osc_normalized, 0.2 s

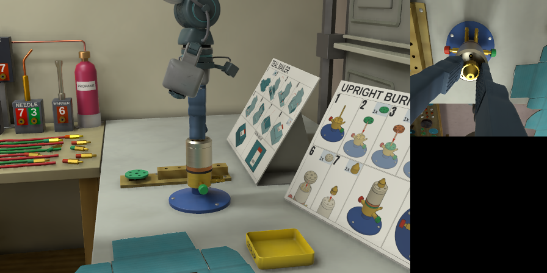R 626 -146 157, -5 -6 -100, -58 -81 8, 24. Base. Camera 97 -1012 427, 52 82 -26, 84 -54 -1

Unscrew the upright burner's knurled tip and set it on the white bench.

[0.017, -0.008, 0.000, -0.004, 0.000, 0.318, 1.00, 0.000, 0.000, 0.000]
